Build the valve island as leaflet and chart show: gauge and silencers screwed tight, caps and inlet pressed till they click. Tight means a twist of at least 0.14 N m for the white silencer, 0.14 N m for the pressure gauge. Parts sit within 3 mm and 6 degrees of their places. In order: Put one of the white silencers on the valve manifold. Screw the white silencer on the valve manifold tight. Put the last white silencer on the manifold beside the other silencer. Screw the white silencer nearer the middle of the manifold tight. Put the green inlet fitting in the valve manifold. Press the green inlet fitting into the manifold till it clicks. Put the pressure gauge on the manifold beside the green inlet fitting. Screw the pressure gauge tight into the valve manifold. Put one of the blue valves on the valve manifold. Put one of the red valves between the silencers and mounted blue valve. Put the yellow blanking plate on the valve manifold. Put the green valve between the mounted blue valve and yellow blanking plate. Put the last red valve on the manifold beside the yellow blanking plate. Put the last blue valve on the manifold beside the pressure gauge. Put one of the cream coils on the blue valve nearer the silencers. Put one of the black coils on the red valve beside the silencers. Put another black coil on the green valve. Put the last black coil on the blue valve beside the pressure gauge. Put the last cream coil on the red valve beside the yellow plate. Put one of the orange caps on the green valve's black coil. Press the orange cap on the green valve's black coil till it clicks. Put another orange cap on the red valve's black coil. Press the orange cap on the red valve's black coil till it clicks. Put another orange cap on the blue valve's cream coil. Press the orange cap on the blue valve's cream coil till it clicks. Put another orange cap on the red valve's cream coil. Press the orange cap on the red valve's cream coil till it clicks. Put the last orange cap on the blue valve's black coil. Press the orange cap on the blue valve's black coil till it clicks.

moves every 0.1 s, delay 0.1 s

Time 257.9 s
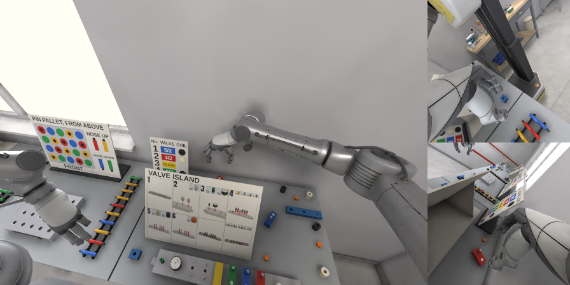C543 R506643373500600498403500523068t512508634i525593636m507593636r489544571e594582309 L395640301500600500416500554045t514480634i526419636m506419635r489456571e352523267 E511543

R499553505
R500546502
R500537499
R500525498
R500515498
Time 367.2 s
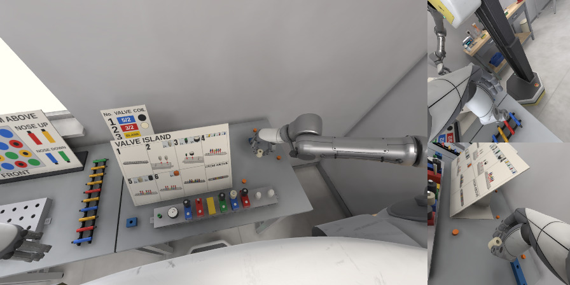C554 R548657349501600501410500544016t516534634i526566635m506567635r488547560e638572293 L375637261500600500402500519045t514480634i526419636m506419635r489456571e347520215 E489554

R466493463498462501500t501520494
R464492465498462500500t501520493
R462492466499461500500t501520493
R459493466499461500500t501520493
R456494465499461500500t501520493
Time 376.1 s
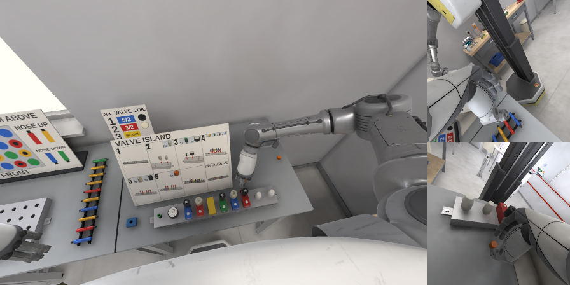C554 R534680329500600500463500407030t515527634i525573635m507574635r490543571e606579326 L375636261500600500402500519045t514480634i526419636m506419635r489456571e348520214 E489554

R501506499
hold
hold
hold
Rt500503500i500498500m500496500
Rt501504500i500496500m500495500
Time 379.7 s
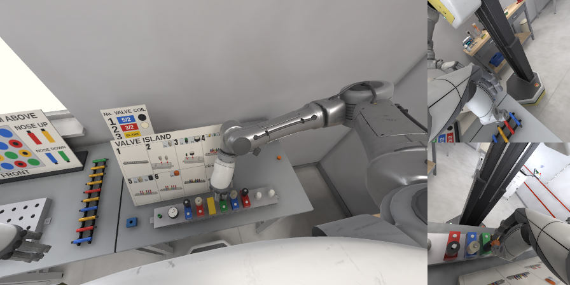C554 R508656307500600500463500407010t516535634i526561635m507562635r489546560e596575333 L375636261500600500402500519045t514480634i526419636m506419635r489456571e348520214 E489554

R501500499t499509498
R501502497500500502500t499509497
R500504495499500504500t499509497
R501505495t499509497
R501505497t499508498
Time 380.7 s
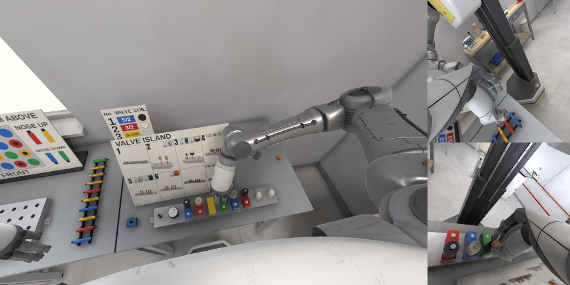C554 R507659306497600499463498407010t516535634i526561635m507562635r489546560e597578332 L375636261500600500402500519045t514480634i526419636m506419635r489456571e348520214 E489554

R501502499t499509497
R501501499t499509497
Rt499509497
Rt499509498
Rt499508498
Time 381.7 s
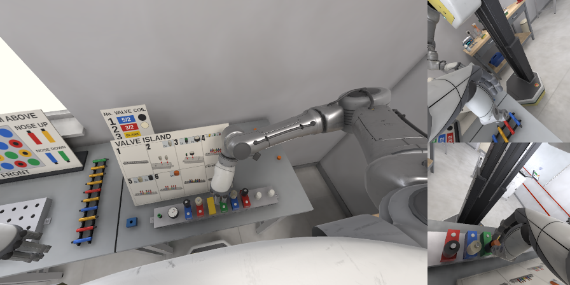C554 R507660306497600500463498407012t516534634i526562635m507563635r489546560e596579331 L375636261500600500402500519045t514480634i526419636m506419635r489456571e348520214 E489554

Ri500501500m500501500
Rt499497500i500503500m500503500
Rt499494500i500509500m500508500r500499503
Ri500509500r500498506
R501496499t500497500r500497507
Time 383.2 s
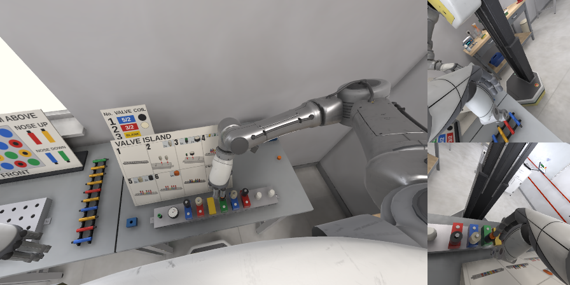C554 R507657312502600507463507407027t515529634i526572635m507572635r489543571e594575334 L375636261500600500402500519045t514480634i526419636m506419635r489456571e348520214 E489554

R501505499
R501506499
R501507499
R501508499i500504501
R502508500i500506502
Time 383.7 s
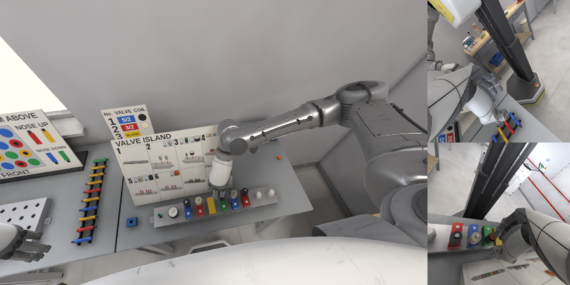C554 R507658312502600506463507407025t515529634i525568634m507572635r489543571e594576334 L375637261500600500402500519045t514480634i526419636m506419635r489456571e348520215 E489554

R502508500i500508503
R501508499
R502508500i501510504
R504507501i501512504
R503507503i501514504
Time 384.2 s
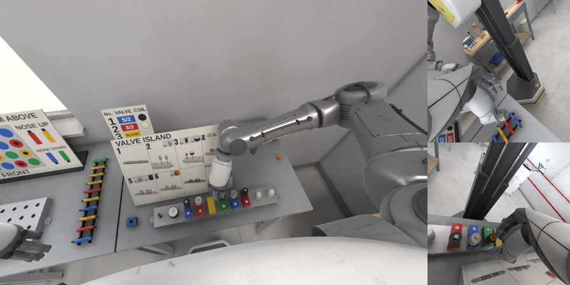C554 R507658312502600506463506407024t515529634i525566633m507572635r489543571e593576334 L375637261500600500402500519045t514480634i526419636m506419635r489456571e348520215 E489554

R502508504i502515504
R501508502i502515504
R500508500i502515503
R501507499i501515503
R502505500502500500500i501516503
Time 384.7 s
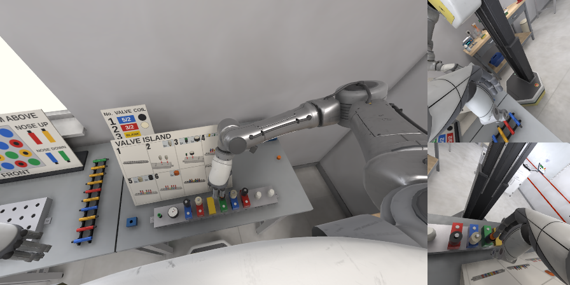C554 R507658312502600506463506407025t515529634i525569635m507572635r489543571e593576335 L375636261500600500402500519045t514480634i526419636m506419635r489456571e348520215 E489554

R502501500i501517503
R502496499
R502490498i502515502e500490503
R502486499i501506500e500489503
R501489499i500491499
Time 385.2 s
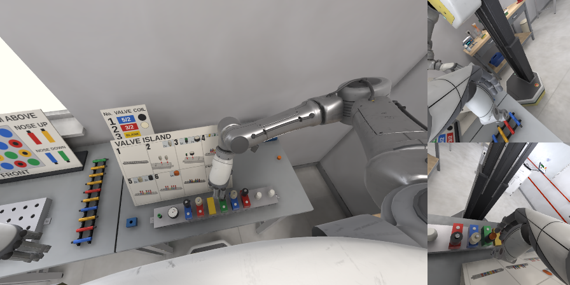C554 R507656312503600507463507407033t515529634i526585638m507572635r489543571e594574334 L375636261500600500402500519045t514480634i526419636m506419635r489456571e348520214 E489554

Ri499487498
hold
Ri499495499
hold
Ri500499500
R501497500500501500500
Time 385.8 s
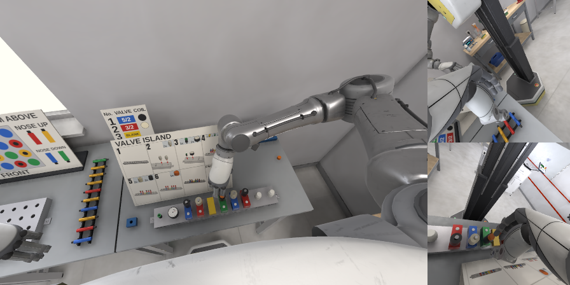C554 R507653312502600507463508407027t515529634i526573636m507572635r489543571e594572335 L375636261500600500402500519045t514480634i526419636m506419635r489456571e348520214 E489554

R501494502500502500500
R502487507499505500500
R502480513499509500500
R501471521499512501500
R501463527499514501500
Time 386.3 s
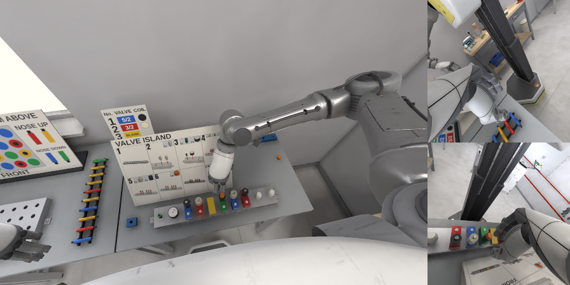C554 R508648315503600506457507410027t515529634i526572636m507572635r489543571e596569335 L375636261500600500402500519045t514480634i526419636m506419635r489456571e348520214 E489554

R501458532499516501500
R501457534498518501500
R501457536498518501500e511472498
R501458538498518501500e510472498
R501460540499518501500
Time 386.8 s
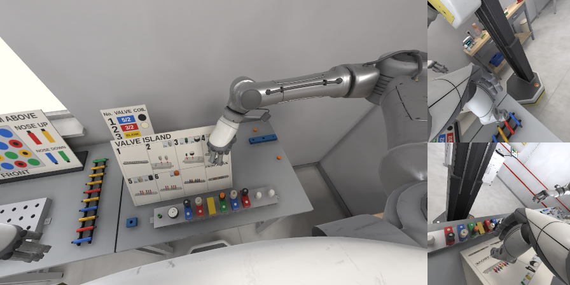C554 R508628331503600503433504426027t515529634i526572636m507572635r489543571e603556334 L375636261500600500402500519045t514480634i526419636m506419635r489456571e348520214 E489554

R501462542499518501500
R502466545499517502500
R502473547499516502500
R502484547500514501500e494493505
R501497545500511501500e489499507
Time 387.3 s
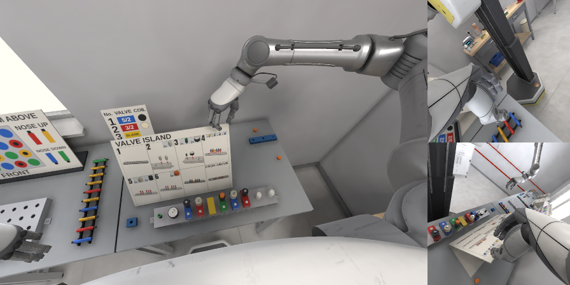C554 R508610354500600500414500450027t515529634i526572636m507572635r489543571e606547333 L375637261500600500402500519045t514480634i526419636m506419635r489456571e348520214 E489554

R501513539500507501500
R501526533501504500500
R501539524
R502549515501500500500
R502555507e486532503
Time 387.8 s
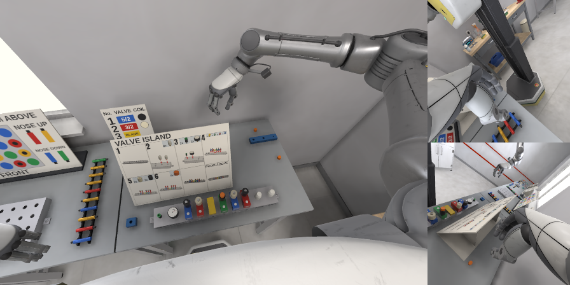C554 R508617373500600499408499460027t515529634i526572636m507572635r489543571e599551336 L375636261500600500402500519045t514480634i526419636m506419635r489456571e348519213 E489554

R501558503e487531501
R501558501e486532500
R501559500e485534499
R501557500e484533498
R501556499e483534497
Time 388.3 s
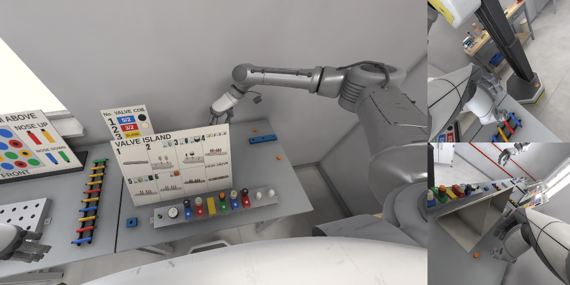C554 R508647376500600499408499460027t515529634i526572636m507572635r489543571e593568337 L375637261500600500402500519045t514480634i526419636m506419635r489456571e348520214 E489554

R501550498e484531496
R501542498e485526496
R501531498
R501519498
R501510498
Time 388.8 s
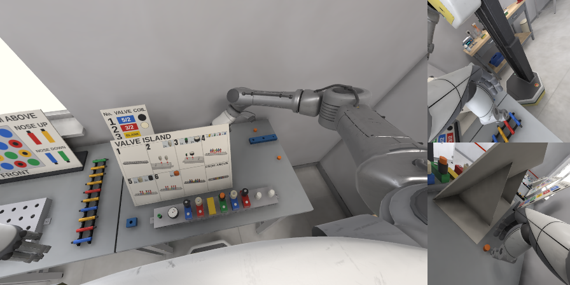C554 R508670376500600499408499460027t515529634i526572636m507572635r489543571e585581335 L375636261500600500402500519045t514480634i526419636m506419635r489456571e348519213 E489554

hold
hold
hold
R501505498
R500511498
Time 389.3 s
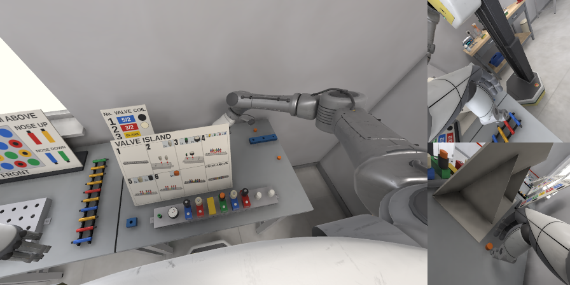C554 R508673376500600500408500460027t515529634i526572636m507572635r489543571e585583334 L375636261500600500402500519045t514480634i526419636m506419635r489456571e348519214 E489554

R500517497
R500519498
R500517498
R501512499501500500500
hold
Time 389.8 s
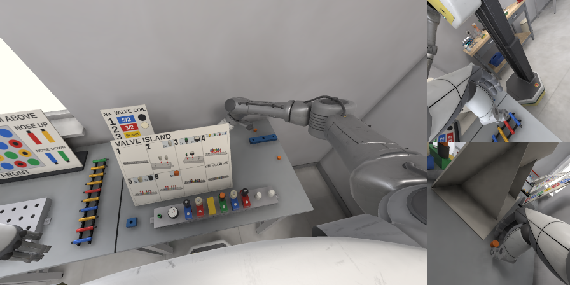C554 R507681376500600500408500460027t515529634i526572636m507572635r489543571e581588333 L375636261500600500402500519045t514480634i526419636m506419635r489456571e348520214 E489554

hold
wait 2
Ri500497500m500499501
Rt501504501i500494500m500496501
Rt501504500m500495500
Rt501504500i500494500m500494500
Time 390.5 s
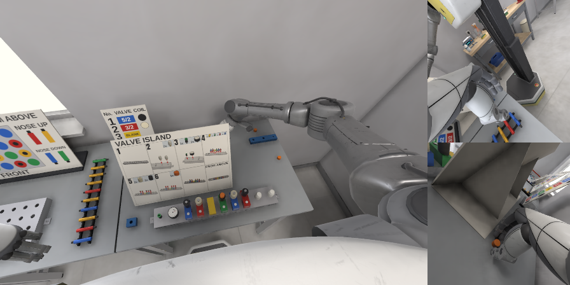C554 R507682376500600500408500460025t515530634i526570636m507571636r489543571e581589333 L375636261500600500402500519045t514480634i526419636m506419635r489456571e348520214 E489554

Rt501505500i500494500m500494500
Ri500494500m500495500
R501500499t501504500i500494499m500494499
Rt500501499i500497499m500498499
Rt501507498i499497499m499497499r500500499
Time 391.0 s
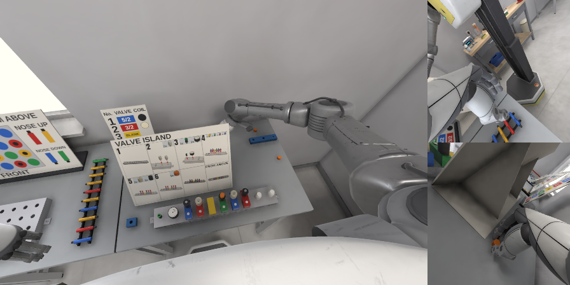C554 R507682376500600500408500460012t516535635i526562636m507564636r489543571e581589333 L375636261500600500402500519045t514480634i526419636m506419635r489456571e348520214 E489554

R501499499t501513496i498496498m499495497r500500497
R501494499t502517495i498494498m499493497
R502488499500498500500t501515495r500500497
R506479499500494500500t501514495i499492497r500500497e503486506
R511473498500489500500t501513496r500500497
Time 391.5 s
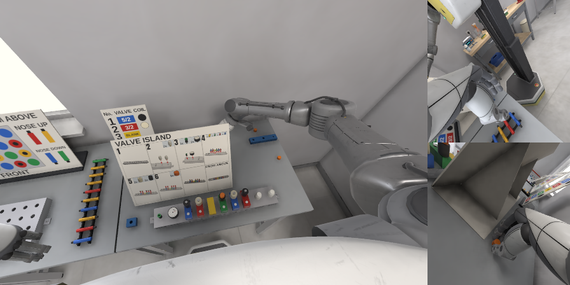C554 R508680375500600500409500459009t516537634i526562636m506563635r489543568e582588333 L375636261500600500402500519045t514480634i526419636m506419635r489456571e348520214 E489554

R524471496500483500500t501513496r500500497
R538476492500479500500t501513496r500501497
R550484491500476500500t501513496i498493498r500501497
R556490488499474500500t500513496r500501497e517488498
R556493482499473500500t500513496
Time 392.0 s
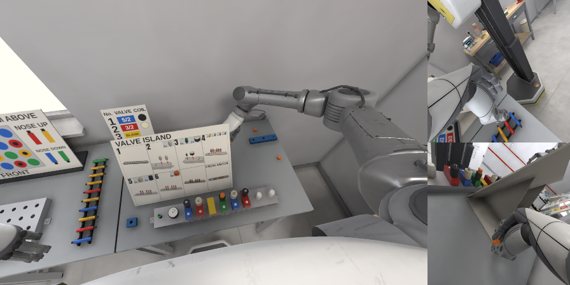C554 R522669373500600501425501434009t516537634i526561635m506563635r489544563e590580333 L375636261500600500402500519045t514480634i526419636m506419635r489456571e348520214 E489554

R551492475499472499500t500513496r500501498
R539489465499472499500t500513496
R528485456499474499500t500513496r500502499
R514483448499476499500t500513496e522484492
R503481444499478500500t500513496e517485494
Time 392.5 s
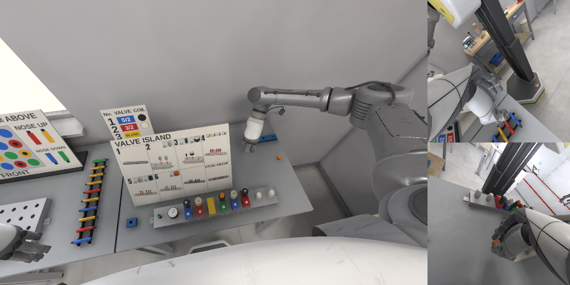C554 R543664358499600501463501407009t516537634i526561636m506563635r489546561e604574329 L375636261500600500402500519045t514480634i526419636m506419635r489456571e348520214 E489554

R493480444499483500500t500513496e511489496
R488480445499489500500t500513496e509492496
R483481445499494500500t500513496
R480482446t500513496
R480486450t499513496
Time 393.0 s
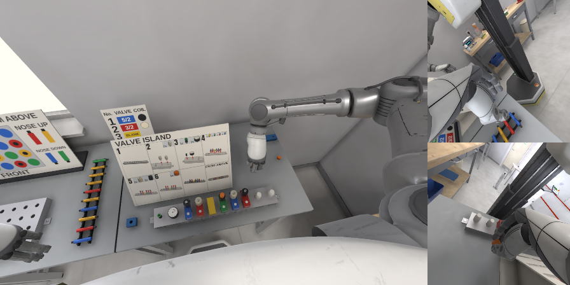C554 R539654331499600501489501401009t516537634i526561636m506563635r489547560e611568326 L375636261500600500402500519045t514480634i526419636m506419635r489456571e348520214 E489554

R483492456t499513496
R487502467t499513496
R491509477t499513496
R496513488t499513496
R499511495t499513496
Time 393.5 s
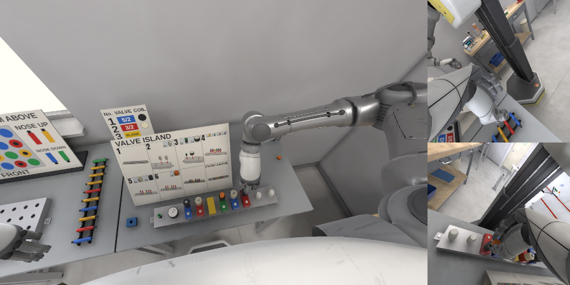C554 R531653312500600501489501401009t516537634i526561636m506563635r489547560e610571326 L375636261500600500402500519045t514480634i526419636m506419635r489456571e348520214 E489554

R501507498t499513496
Rt499513496
Rt499513496
Rt499513496
Rt499513496i498492497
R500501498500500498500t499513496
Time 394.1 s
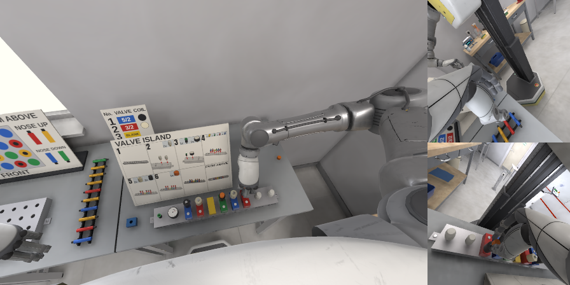C554 R530656311499600500489500401009t516537634i526561636m506563635r489547560e610574325 L375636261500600500402500519045t514480634i526419636m506419635r489456571e348520214 E489554

R499503497501500496500t498513496
R499505497t498513496
R500505498t498513496
R501505499t498513496
R502504499t498513496
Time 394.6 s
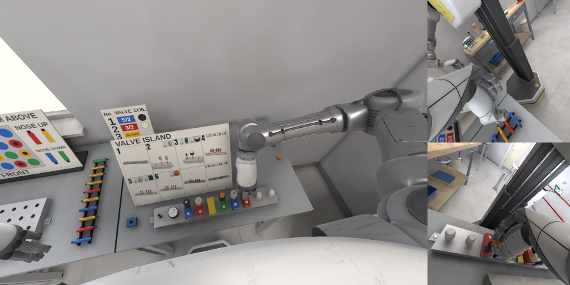C554 R530658310503600501489501401009t516536634i526561636m506563635r489547560e608575326 L375636261500600500402500519045t514480634i526419636m506419635r489456571e348520214 E489554

R501504499t498513496
R501503499t498513496
R501503499t498513496
R501502499t498513496
R501501499t498513496
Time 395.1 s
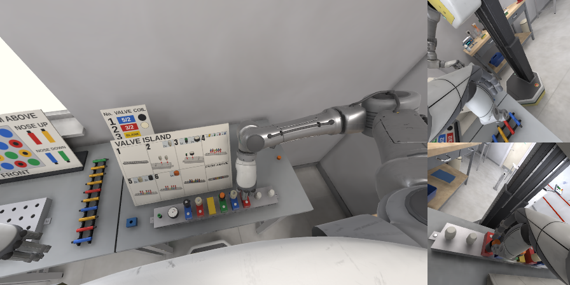C554 R530660310503600501489501401009t516536634i526561635m506563635r489547560e607577326 L375636261500600500402500519045t514480634i526419636m506419635r489456571e348520214 E489554

Rt498513496
Rt497513496
Rt497513496
Rt498510497i499494498m500495498
Rt499503499i500498499m500498499
Rt500499500i500501500m500501500
hold
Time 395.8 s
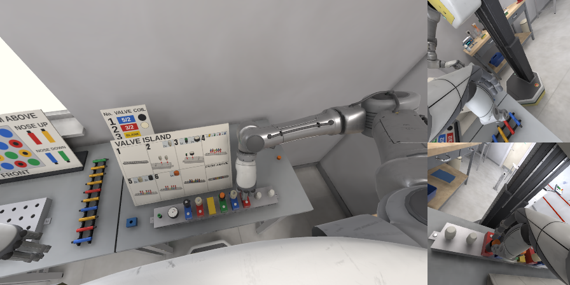C554 R530660310503600501489501401010t516536634i526561635m506563635r489547560e607577326 L375636261500600500402500519045t514480634i526419636m506419635r489456571e348520214 E489554

Ri499501500m500501500
Rt500499500i500501500m500501500
Rt500497500i500503500m500503500
Rt499493500i500509500m500508500r500499503
Ri500510500m500508500r500499506
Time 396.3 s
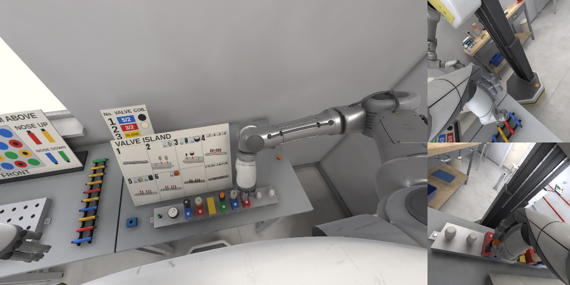C554 R530660310503600501489501401014t516534634i526563636m506565636r489547560e607577326 L375636261500600500402500519045t514480634i526419636m506419635r489456571e348520214 E489554

R501497499t499496500i500507500m500505500
R501493500t500500501r500499506
R501491502t500501500r500499505
R500492505502500501500r500498504
R498494509504500502500e500492503
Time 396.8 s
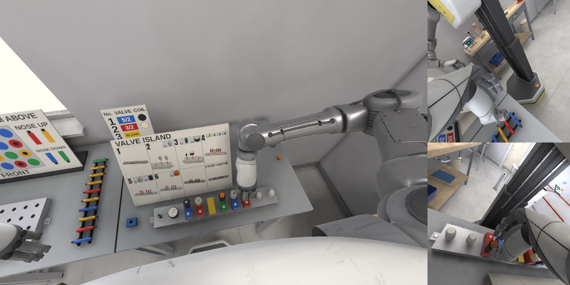C554 R530658311503600501489501401028t515528635i526573636m506572636r489545569e607576326 L375636261500600500402500519045t514480634i526419636m506419635r489456571e348520214 E489554

R497496512505500502500r500499501
R498498510504500501500
R499500506
R500501502
R501502500
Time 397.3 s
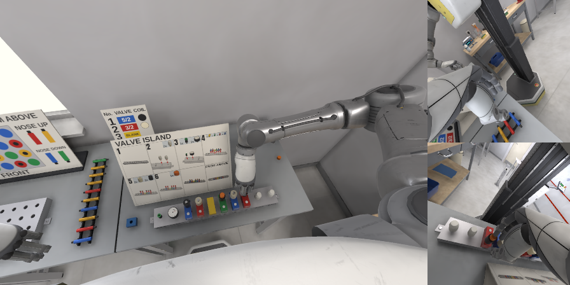C554 R529657316501600507489507401027t515529634i526573636m506572636r489543571e607573327 L375637261500600500402500519045t514480634i526419636m506419635r489456571e348520214 E489554

R502504499
R501505499
R501506499
R501508500
R502509500i500502501
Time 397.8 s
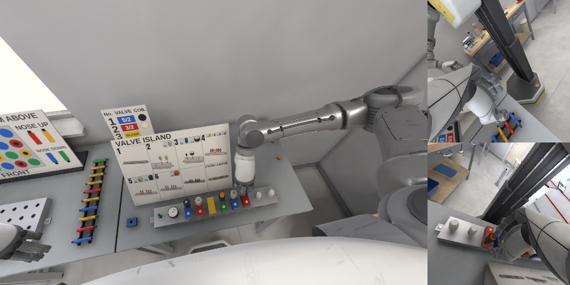C554 R528658316501600507489507401026t515529634i526570635m506572636r489543571e607574327 L375637261500600500402500519045t514480634i526419636m506419635r489456571e348520215 E489554

R502509500i500503501
R502509500502500501500
R502509500i500505502
Ri500506503
R503508502i500507503
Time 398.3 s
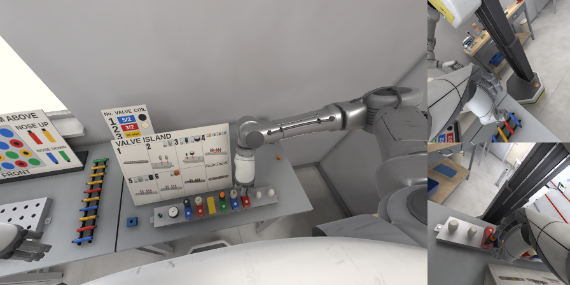C554 R529658316501600507489507401025t515529634i525569634m506572636r489543571e607575328 L375637262500600500402500519045t514480634i526419636m506419635r489456571e348520215 E489554

R502508504i500509503
R501509505i501509503
R500509503i501509503
R499509500i501508503
R500508500
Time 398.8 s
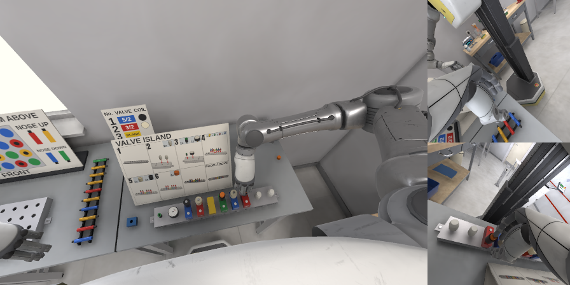C554 R528658317501600506489506401026t515529634i526571635m506572636r489543571e607574328 L375637262500600500402500519045t514480634i526419636m506419635r489456571e348520215 E489554

R502506500i500509503
R502502501i500510503
R502497501
R501491500
R501486498i500505500
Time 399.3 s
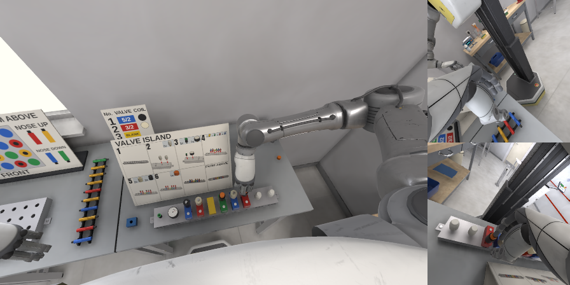C554 R529657316501600507489507401029t515529634i526575637m506572636r489543571e607574327 L375636261500600500402500519045t514480634i526419636m506419635r489456571e348520214 E489554

R502489498i500496498
Ri500493498
hold
hold
hold
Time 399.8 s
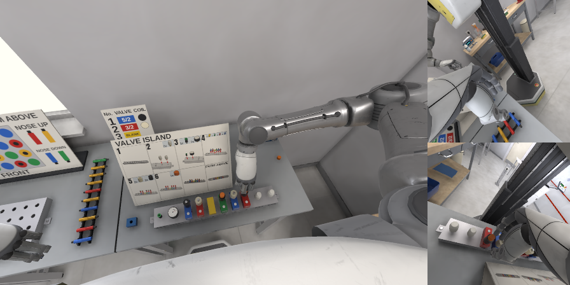C554 R529653316500600508489508401028t515529634i526574636m506572636r489543571e608572327 L375636261500600500402500519045t514480634i526419636m506419635r489456571e348520214 E489554

hold
hold
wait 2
R502496499
R503490500
R506483504499500500500
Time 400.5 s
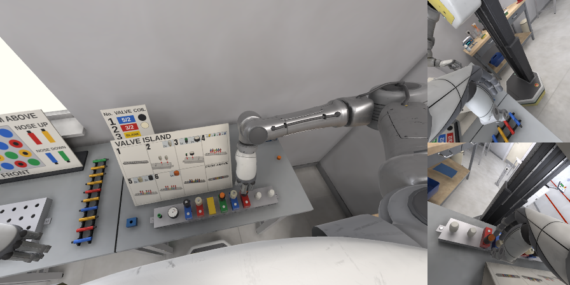C554 R529653316500600508489508401027t515529634i526573636m506572636r489543571e608571327 L375636261500600500402500519045t514480634i526419636m506419635r489456571e348520214 E489554

R512480509
R522483518499500500500
R531489525499500500500
R539497531498500500500
R542504534498500500500
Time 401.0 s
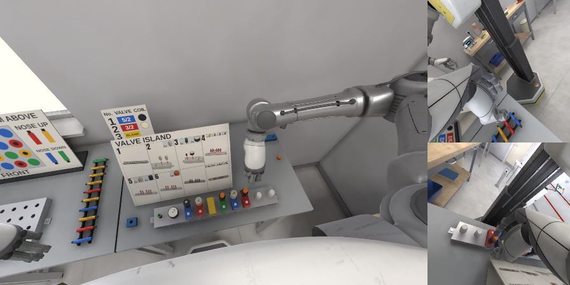C554 R537645323500600507489507401027t515529634i526573636m506572636r489543571e614563325 L375637261500600500402500519045t514480634i526419636m506419635r489456571e348520214 E489554

R544510536e510491493
R543512536499500499500
R542514536499500499500
R542517534499500500500
R541520534499500500500
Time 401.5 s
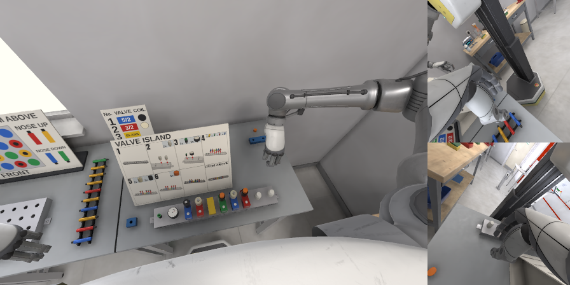C554 R556649339500600503489503401027t515529634i526573636m506572636r489543571e620559321 L375636261500600500402500519045t514480634i526419636m506419635r489456571e348520214 E489554

R540523533
R537528530499500499500
R532532526
R522533518
R513531511e484519508
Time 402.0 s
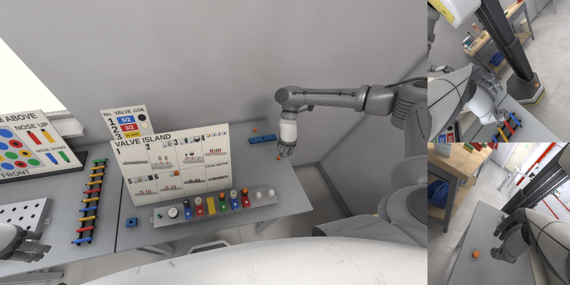C554 R577662357499600500488499401027t515529634i526573636m506572636r489543571e617567321 L375636261500600500402500519045t514480634i526419636m506419635r489456571e348520214 E489554

R506523504501499499500
R502515500
R501507499
hold
R500500499
